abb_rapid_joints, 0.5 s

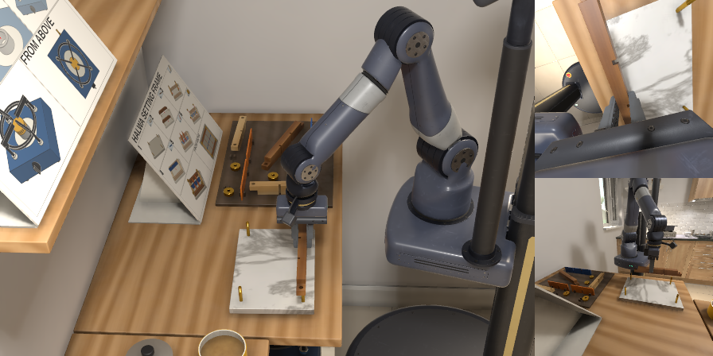R joints -46 29 100 0 51 -59, 330 284 952, 0 0 -100, 96 28 0, 19. Torso joints 521. Base. Camera -83 1519 2138, 29 -74 -61, -94 -34 -4
MoveAbsJ [-46.5,28.7,100.2,-0.3,51.1,-59.4], vmax, fine, tool0;
g_MoveTo 19.4;
Set_torso [520.9];
Set_base [0.0,0.0,0.0];

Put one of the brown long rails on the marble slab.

MoveAbsJ [-43.3,27.3,103.0,-0.4,49.7,-63.0], vmax, fine, tool0;
g_MoveTo 0.5;
Set_base [0.1,-0.1,0.0];
